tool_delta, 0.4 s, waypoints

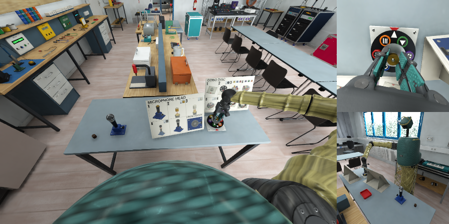R 386 711 539, 0 100 0, -98 0 18, 27. Base. Head -10 50. Camera 1652, 0 77 64, 100 0 0

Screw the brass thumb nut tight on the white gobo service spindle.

R500500500500501591473 B500500500
